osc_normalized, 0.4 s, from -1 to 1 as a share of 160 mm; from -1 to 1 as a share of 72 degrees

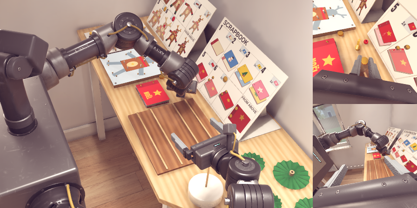R 461 -104 320, -3 98 -19, 100 4 3, 110. L 677 334 53, 43 57 -71, 80 -60 0, 20. Camera 60 -712 1078, 31 66 -68, 91 -42 1

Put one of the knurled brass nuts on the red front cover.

[0.000, 0.000, 0.000, 0.000, 0.000, 0.000, -1.00, -0.379, 0.362, 0.025, 0.002, 0.001, 0.079, 0.69]
